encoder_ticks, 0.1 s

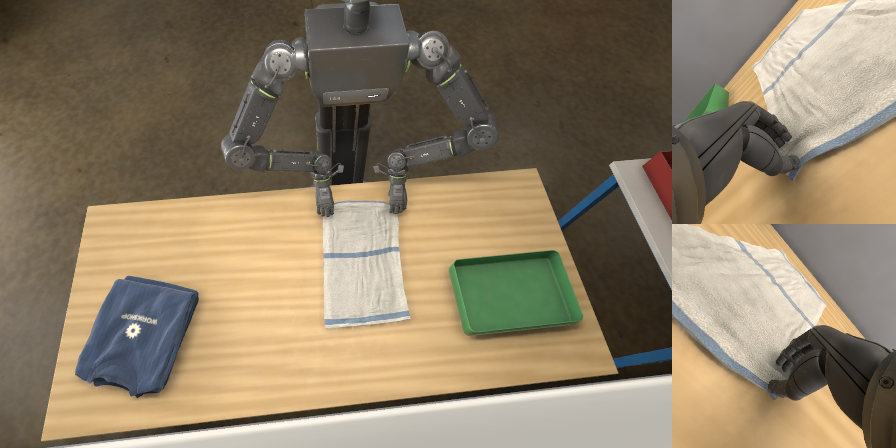R joints 32 38 -110 111 -21 -75 107, 271 -99 15, 4 0 -100, 100 9 4, 20, tips 12 20 105, 17 53 105, 4 52 105, -11 51 102, -24 51 92. L joints 41 42 -120 112 -19 -72 115, 285 144 15, 4 0 -100, -100 7 -4, 19, tips 12 -21 105, 17 -53 105, 3 -52 105, -11 -51 102, -23 -55 92. Torso joints 891. Base. Camera 967 -158 1320, -44 6 -90, 10 99 1
2410,2478,793,3311,1810,1192,3267,20,12,20,105,17,53,105,4,52,105,-11,51,102,-24,51,92,2517,2529,684,3323,1826,1232,3361,19,12,-21,105,17,-53,105,3,-52,105,-11,-51,102,-23,-55,92,891,0,0,2048

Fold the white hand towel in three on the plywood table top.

2414,2476,796,3304,1813,1199,3267,10,13,26,105,17,49,105,4,47,105,-11,45,102,-24,46,92,2504,2536,708,3319,1826,1243,3345,0,13,-27,105,17,-49,105,3,-47,105,-11,-45,102,-23,-48,92,891,0,0,2048
